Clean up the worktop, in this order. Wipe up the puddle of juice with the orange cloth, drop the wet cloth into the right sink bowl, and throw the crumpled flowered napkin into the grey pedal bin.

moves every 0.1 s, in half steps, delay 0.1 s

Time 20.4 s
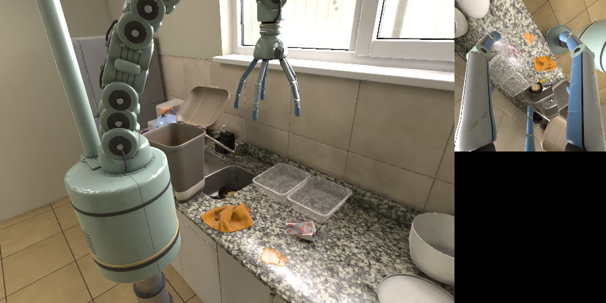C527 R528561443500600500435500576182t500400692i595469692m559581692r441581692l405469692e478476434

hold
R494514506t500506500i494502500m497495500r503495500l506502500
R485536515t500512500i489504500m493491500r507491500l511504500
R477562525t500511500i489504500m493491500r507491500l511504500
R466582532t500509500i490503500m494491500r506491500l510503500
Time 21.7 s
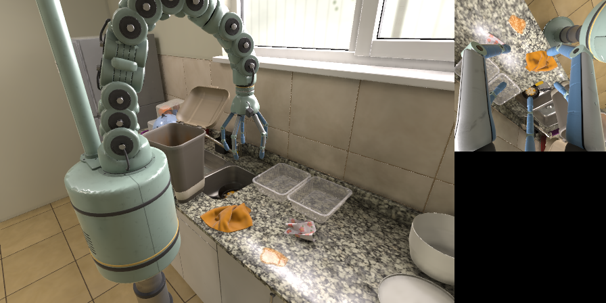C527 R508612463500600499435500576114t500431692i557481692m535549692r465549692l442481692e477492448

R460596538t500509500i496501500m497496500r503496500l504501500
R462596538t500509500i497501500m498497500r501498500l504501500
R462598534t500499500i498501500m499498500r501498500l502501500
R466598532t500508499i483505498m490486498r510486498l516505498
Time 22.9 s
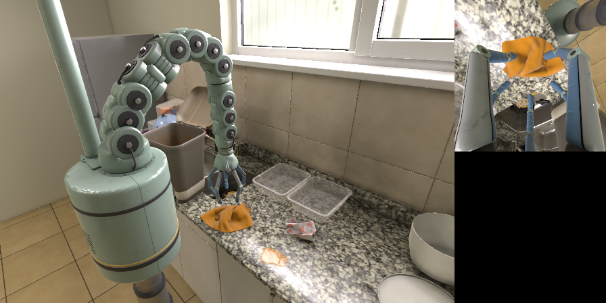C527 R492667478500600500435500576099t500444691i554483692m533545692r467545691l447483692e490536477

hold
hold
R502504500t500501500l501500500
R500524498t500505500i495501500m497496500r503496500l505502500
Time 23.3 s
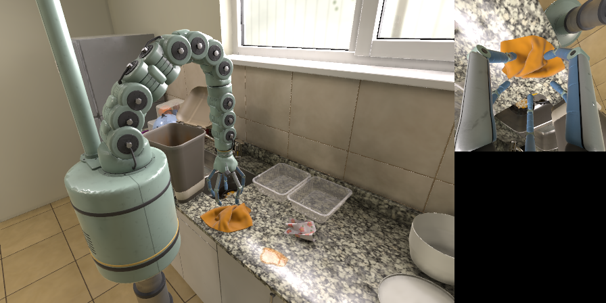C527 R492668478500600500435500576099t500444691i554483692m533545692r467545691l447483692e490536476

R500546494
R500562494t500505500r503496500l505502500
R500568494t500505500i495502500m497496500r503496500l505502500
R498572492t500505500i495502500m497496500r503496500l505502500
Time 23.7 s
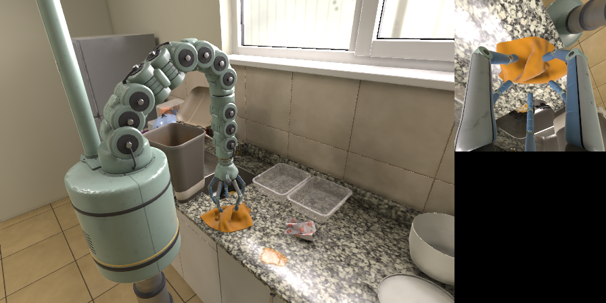C527 R492680477499600500435500576088t500450691i549484692m530541692r470541691l453485692e494549478

R500570492t500505500i495502500m497496500r503496500l505502500
R500560494t500505500i495502500m497496500r503496500l505502500
R498546494t500504500i495502500m497496500r503496500l505502500
R498526496t500505500i495502500m497496500r503496500l505502500
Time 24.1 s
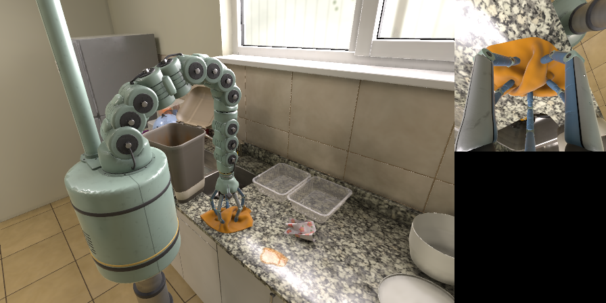C527 R492693475500600500435500576075t500457691i542486692m526536692r474536692l459487692e496562478

Rt500505500i495502500m497495500r503496500l505502500
Rt500505500i495502500m497495500r503496500l505502500
Rt500505500i495502500m497495500r503496500l505502500
Rt500505500i494502500m497495500r503496500l505502500
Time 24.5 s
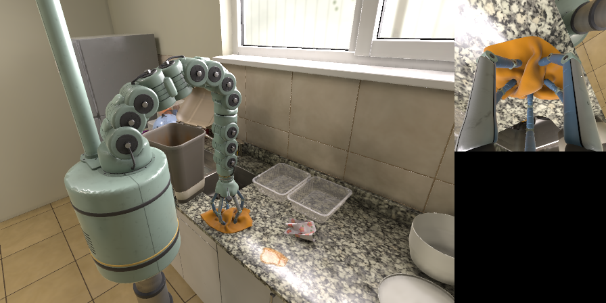C527 R492694475500600500435500576064t500463691i536488692m522531692r476532692l463488692e496563478

Rt500505500i494502500m497495500r503496500l505502500
Rt500505500i494502500m496495500r503496500l505502500
Rt500505500i494502500m496495500r503496500l505502500
Rt500505500i494502500m496495500r503496500l505502500
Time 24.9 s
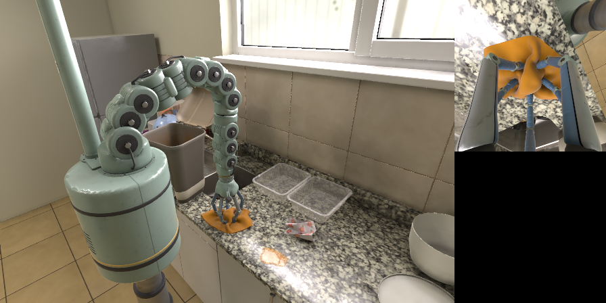C527 R492694475501600500435500576053t500469691i529491692m518525692r479529692l467489692e496563478

Rt500505500i494502500m496495500r503496500l505502500
Rt500505500i494502499m496495499r503495499l506502499
Rt500505500i494502499m496494499
Rt500505500i494502499m496495499r503495499l506502499
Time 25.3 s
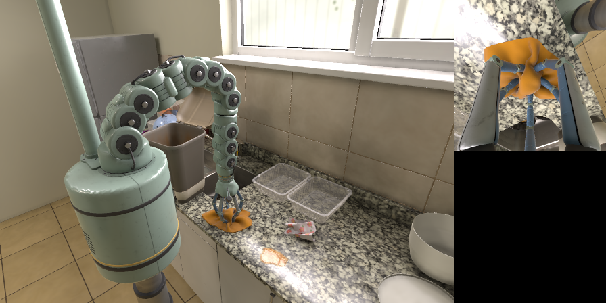C527 R492694475500600500435500576042t500476691i522493691m515520692r481526691l471490691e496563478

Rt500505500m497495500r503496500
Rt500505500i496501500m497496500
Rt500505500i496501500m497495499r503496500l505502500
Rt500505500i496501500m496494499r503495500
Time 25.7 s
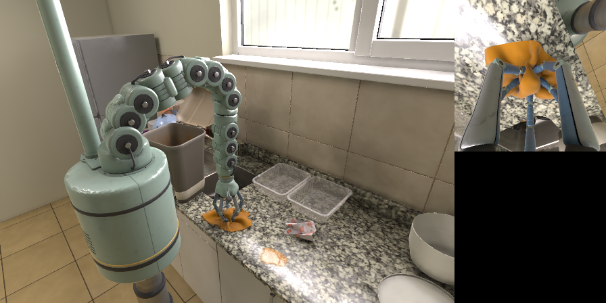C527 R492694475500600500435500576035t500481692i518494691m512517692r482525692l472491692e496563478

Rt500506500i495501500
Rt500506499i495502500m496495499r504495499l506502499
Rt500507499i495502500m496494499r504494499
Rt500507499i494502499l506502499
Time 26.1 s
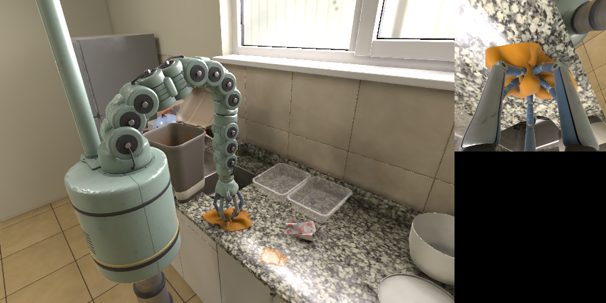C527 R492694475500600500435500576030t500484692i515495692m511515692r483524692l473491692e496563478

Rt500502499i493502499m496494499r504494499
Ri493502499m495494499r501498499l506502499
R500498498i492502499m495493499l502501499
R502476496i496501498m495493498
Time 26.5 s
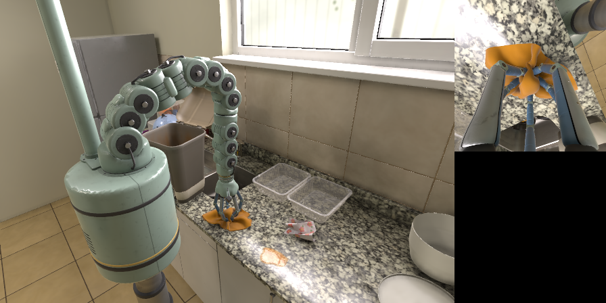C527 R492693475500600500435500576028t500484692i513496693m509513693r483524692l473491692e496562478

R507450490t500509496i487504494m492489494r507490496l511504496
R515424477t500522490i470510484m481474484r519474488l530510488
R526412463t500533483i455514472m472462472r528462478l545515478
R543420446t500535482i453515470m471460470r527462477l544514477
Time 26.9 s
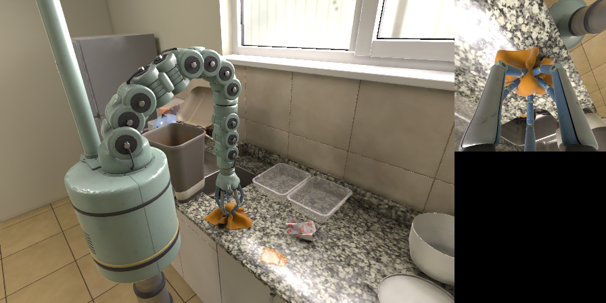C527 R495679471501600501435500576018t500487690i510497691m507510691r488517689l481494690e497548471

R554438429
R561454419
R559468419
R550478435
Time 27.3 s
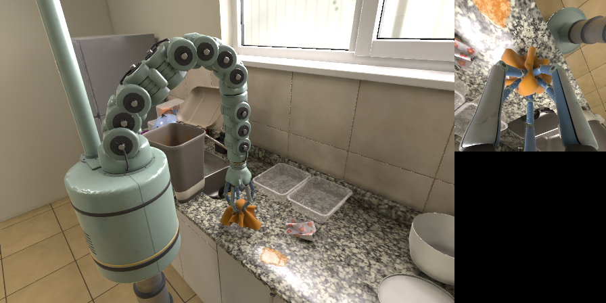C527 R507668455500600501435499576016t500488690i509497691m507509691r488516689l483494689e503537451

R539486454
R523492477
Re498498506
hold
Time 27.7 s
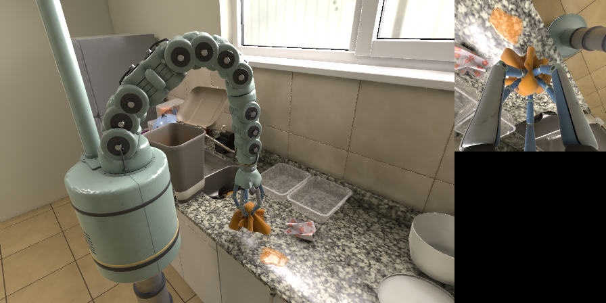C527 R512666449500600501435499576016t500488690i509497691m507509691r488516689l483494689e505536445

hold
hold
R500500498
hold
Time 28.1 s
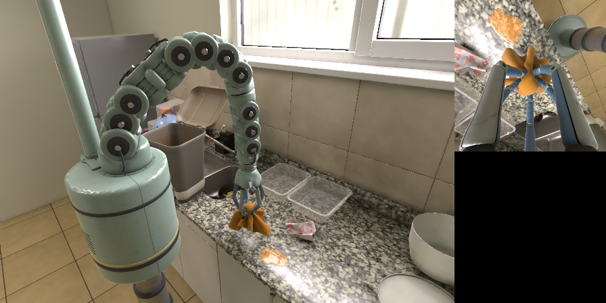C527 R512666448500600500435500576016t500488690i509497691m507509691r488516689l483494689e505536446

hold
hold
hold
hold
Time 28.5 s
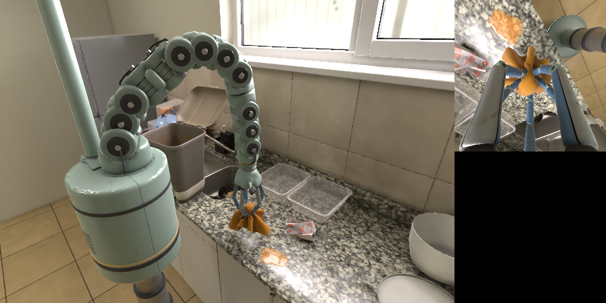C527 R512666448500600500435500576016t500488690i509497691m507509691r488516689l483494689e505536446

R511506479
R527512453
R540518428
R549522415
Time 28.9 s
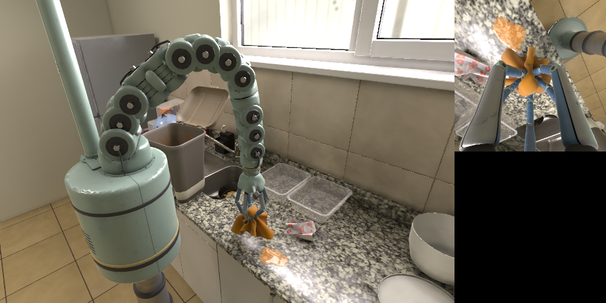C527 R516669440499600500435499576016t500488690i509497691m507509691r488516689l483494689e508538436

R553532411
R549544415
R540564434
R524584459
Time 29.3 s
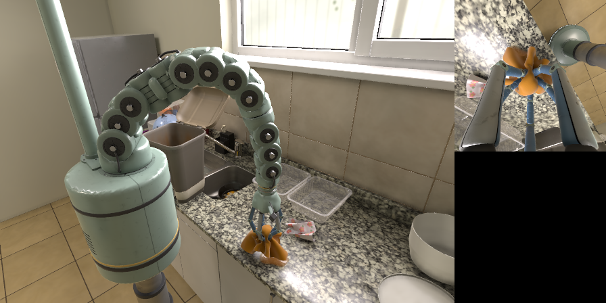C527 R526678422498600501435498576016t500488690i509497691m507509691r488516689l483494689e514549419

R517578479
R506562492
R500544504
R491534516
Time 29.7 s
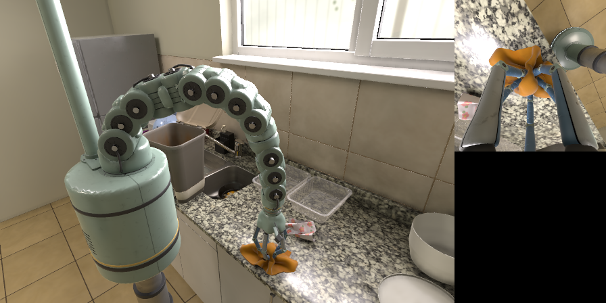C527 R528692419499600501435499576016t500488690i509497691m507509691r488516689l483494689e516562418

R486520533
R483508547r525466479
R507506544t500533483
R542506530
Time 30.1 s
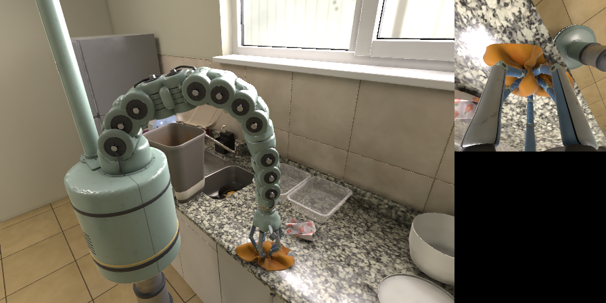C527 R526694427500600500435500576016t500488690i509497691m507509691r489516689l483494689e516564426

R562506504
R561506479
R552506459
R541506446
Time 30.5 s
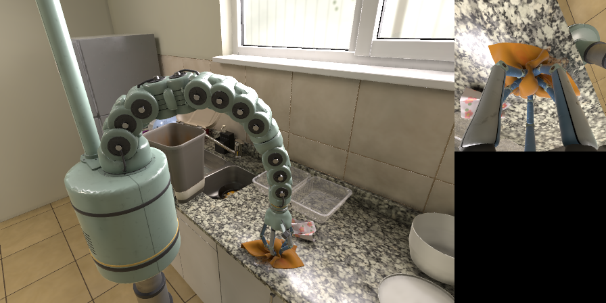C527 R538694424500600501435499576016t500488690i509497691m507509691r488516689l483494689e519567425

R507506442
R481506445
R454506465
R438506492
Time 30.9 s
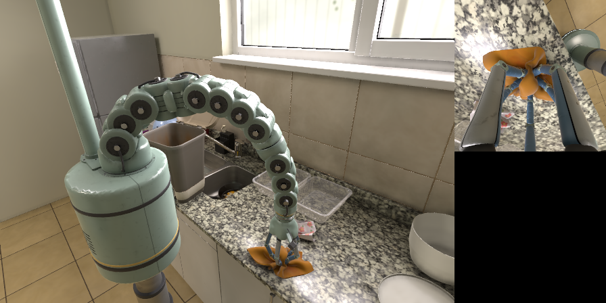C527 R536694414501600500435500576016t500488690i509497691m507509691r488516689l483494689e517566417

R433506520
R438506537
R451504549
R467504556
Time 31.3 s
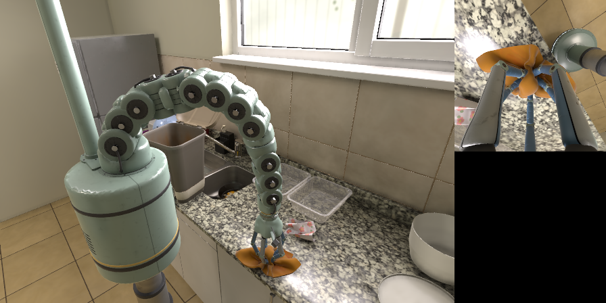C527 R524694421501600499435501576016t500488690i509497691m507509691r489516689l483495689e515563419

R501504554
R532506544
R553506521
R566504498
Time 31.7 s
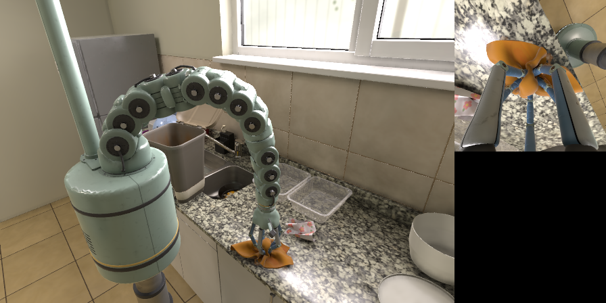C527 R529694429500600500435500576016t500488690i509497691m507509691r489516689l483495689e516564427

R563506476
R552506459
R537504444
R511506441
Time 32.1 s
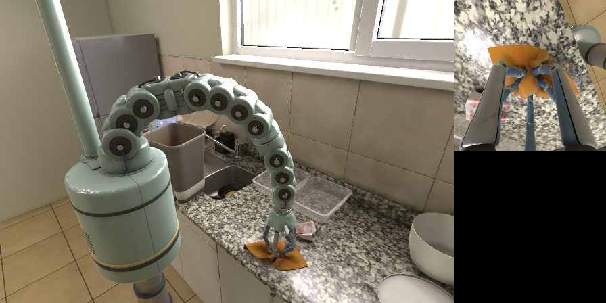C527 R539694421499600501435499576016t500488690i509497691m507509691r489516689l483495689e518567424

R479506453
R449506473
R436504500
R437506524e488490497
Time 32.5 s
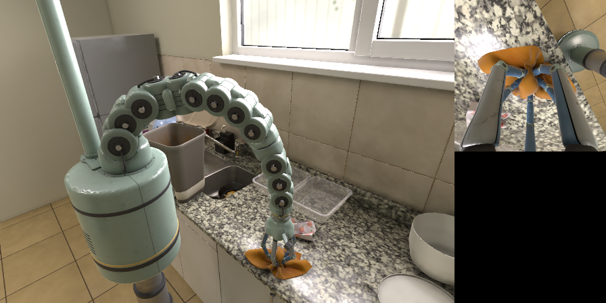C527 R532694416501600500435501576016t500488690i509497691m507509691r489516689l483495689e515565417

R447506545
R459498554
R467470554
R482438543
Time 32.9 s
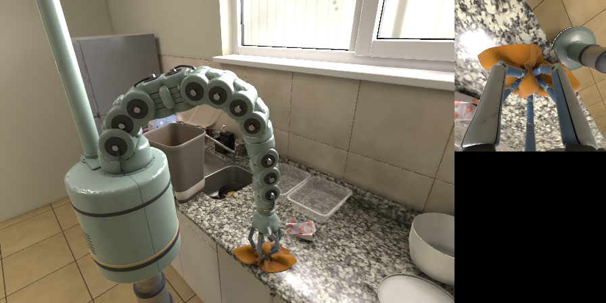C527 R524692426501600499435501576016t500488690i509497691m507509691r489516689l484495689e515561424

R486412537
R492400542
R493404556
R500412572
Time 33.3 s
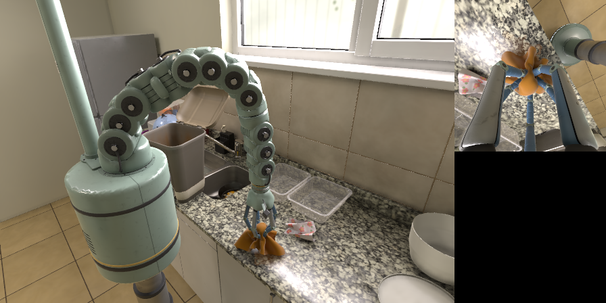C527 R521672434501600499435502576016t500488690i509497691m507509691r489516689l484495689e510542431

R501428586
R499444590
R502458576
R501472552
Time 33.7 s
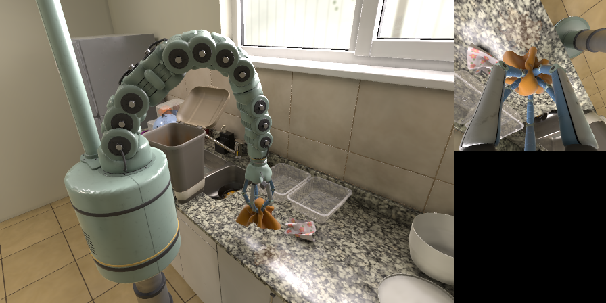C527 R521659452501600499435501576016t500488690i509497691m507509691r489516689l484495689e506531444

R501486526
hold
hold
R500500500
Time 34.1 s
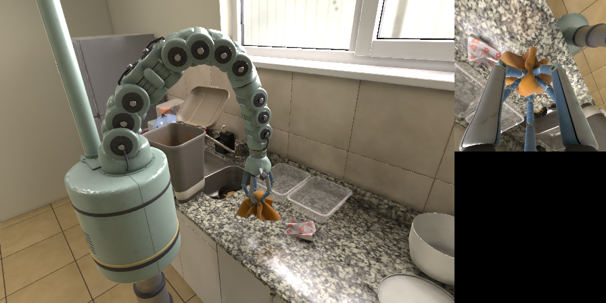C527 R521658455500600500435500576016t500488690i509497691m507509691r489516689l484495689e505530446

hold
hold
hold
hold
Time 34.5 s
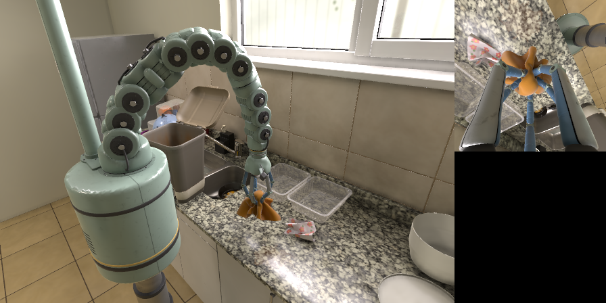C527 R521658455500600500435500576016t500488690i509497691m507509691r489516689l484495689e505530446

hold
hold
hold
hold
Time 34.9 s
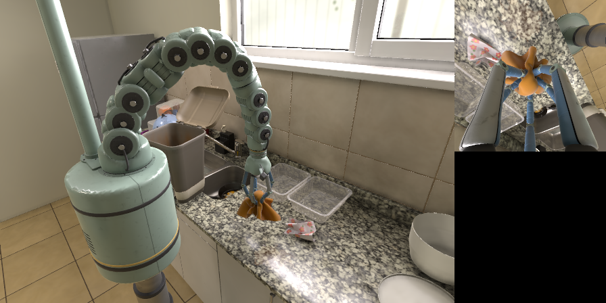C527 R521658455500600500435500576016t500488690i509497691m507509691r489516689l484495689e505530446

hold
hold
hold
hold
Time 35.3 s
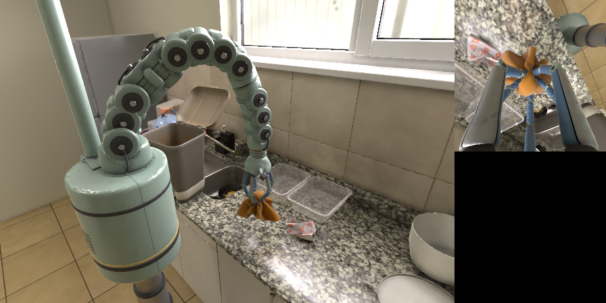C527 R521658455500600500435500576016t500488690i509497691m507509691r489516689l484495689e505530446

hold
R495500524502500502500
R487500549504500502500
R478502575508500504500
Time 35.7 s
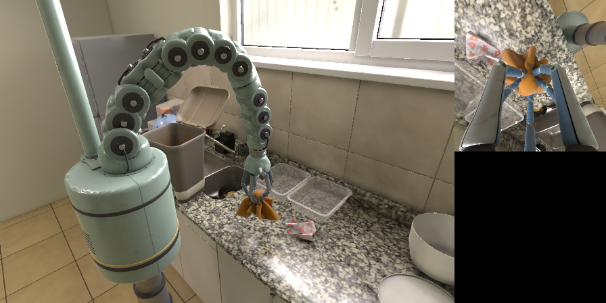C527 R520658460499600501435498576016t500488690i509497691m507509691r489516689l484495689e505530449

R473502591510500505500
R470502598510500505500
R468502602512500507500
R468502602512500507500
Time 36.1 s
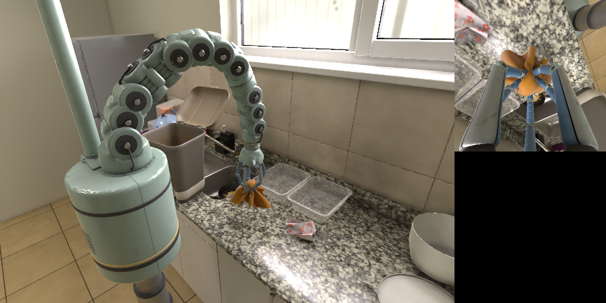C527 R514658481495600508435491575016t500488690i509497691m507509691r489515689l484495689e502532460

R470500600512500507500
R472500603514500505500
R472500603514500505500
R470502600512500505500
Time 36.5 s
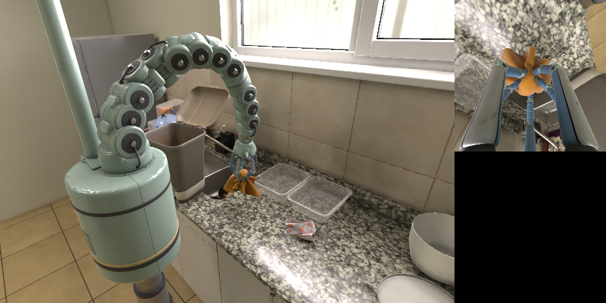C527 R507658506491598516435482574016t500488690i509497691m507509691r489515689l484495689e499535472

R470502602512502505500
R470506602514502507500
R468512598514500507500
R472522597514500505500
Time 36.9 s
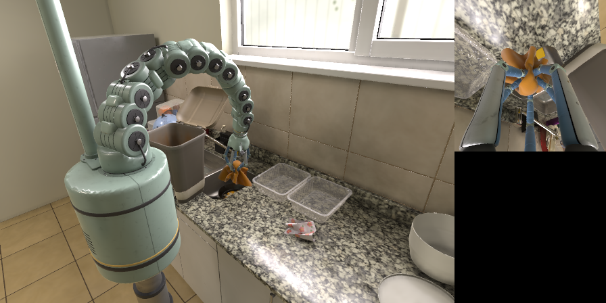C527 R501660526487596523437474573015t500489690i509497691m507509691r489515689l484495689e494540485

R469536592514500505500
R471552580512500503500
R476562571508502500500
R475574557
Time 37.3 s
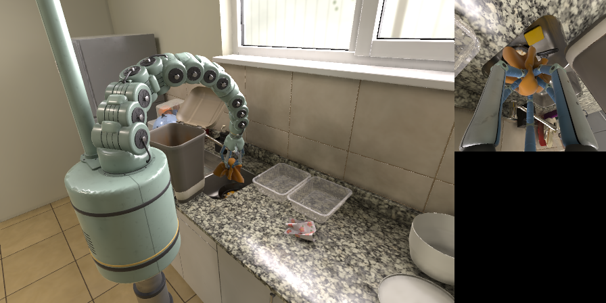C527 R495669544483594529438467571015t500489690i509497691m507509691r489515689l484495689e487553498

R479582545
R482588533
R487586523
R487574515
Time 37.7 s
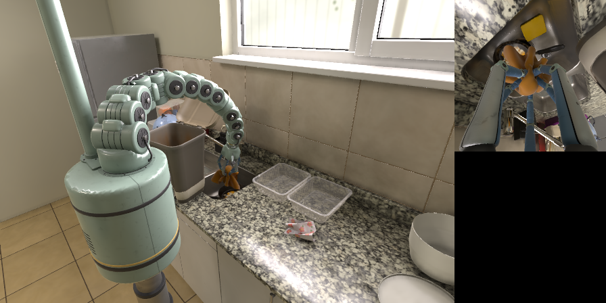C527 R490687552483594529438467571015t500489690i509497691m507509691r489515689l484495689e480571508

R491552512
R498526506
R498510500
hold
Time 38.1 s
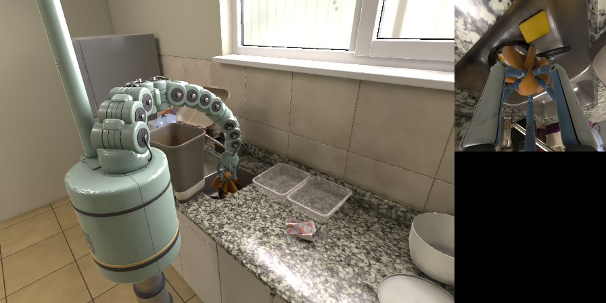C527 R489694554484594530438467571015t500489690i509497691m507509691r489515689l484495689e479578510

hold
hold
hold
hold
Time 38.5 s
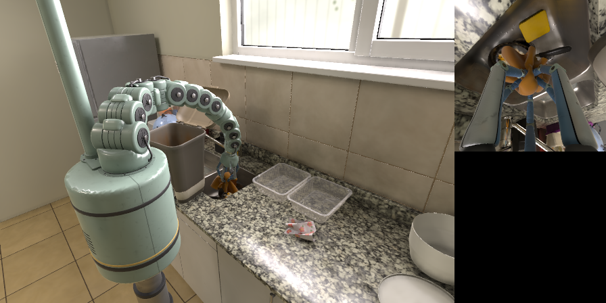C527 R489694554484594530438467571015t500489690i509497691m507509691r489515689l484495689e479578510

hold
hold
hold
hold
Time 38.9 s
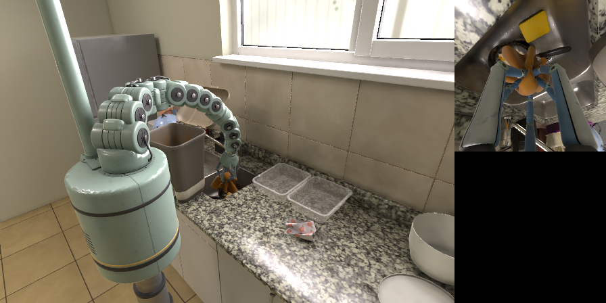C527 R489694554484594530438467571015t500489690i509497691m507509691r489515689l484495689e479578510

hold
R500500500502500502500
hold
R500500498500500500500t500531484i457514472m473463472r524468479l536512480
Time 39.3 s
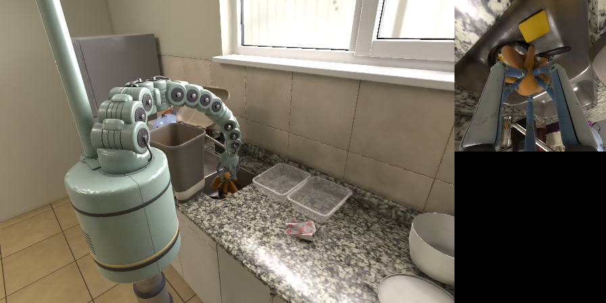C527 R489694554483594530438466571015t500488690i509497691m507509691r489515689l484495689e479578510

R500500500t500511493i478507487m486481486r512483490l518506491
Rt500477501i518494500m510514499r491512501l484495502
Rt500457502i544486501m526536500r478530502l463488503
Rt500454503i549484501m529539500r476533502l459487503
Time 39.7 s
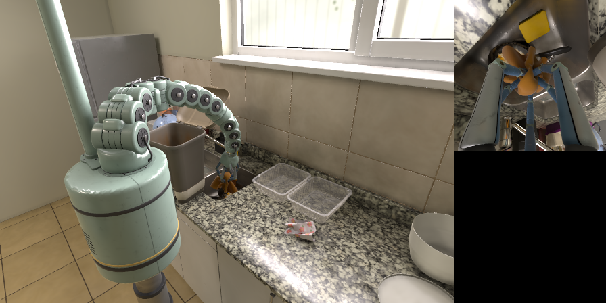C527 R489694554484594530438467571049t500468691i524492691m516522691r481527691l469490691e479578510

Ri535489500m522530500l469490500
Rt500492499i511496499m507510499r494508499l490497499
Rm500500501r500499500l501500500
Rt500501500i498501501m498497501
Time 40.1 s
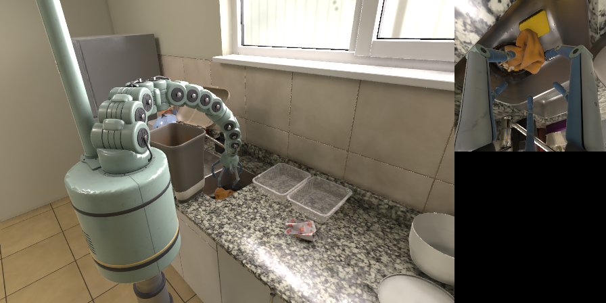C527 R489694553484594530438467571108t500441691i558481691m536550691r464549691l442481691e479578510

hold
hold
R506478492
R515452485
